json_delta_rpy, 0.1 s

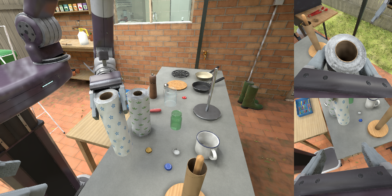R 322 -160 291, 16 66 -73, 98 -19 5, 94. L 384 53 299, 45 -75 -49, -87 -48 -8, 73. Base. Camera 596 -206 547, -29 78 -55, 95 32 -5

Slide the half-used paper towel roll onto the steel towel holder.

{"left": {"position": {"x": 15.9, "y": 13.2, "z": 14.2}, "rotation": {"roll": 1.3, "pitch": -1.8, "yaw": 1.9}, "grip": 0.74}}
